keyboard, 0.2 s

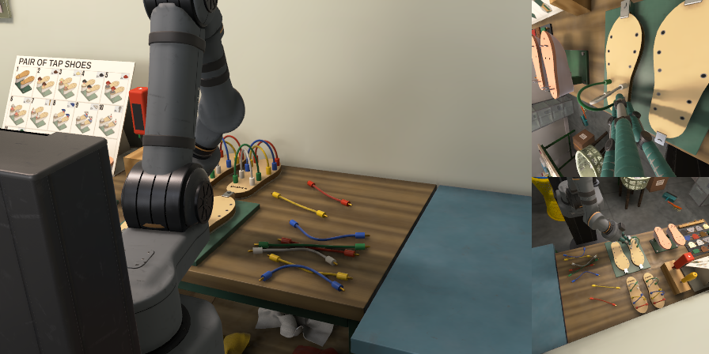R -254 537 1148, -55 77 33, 82 40 41, 13. Base. Camera 598, -2 39 92, 100 6 0

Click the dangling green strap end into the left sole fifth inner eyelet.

> f5 x13
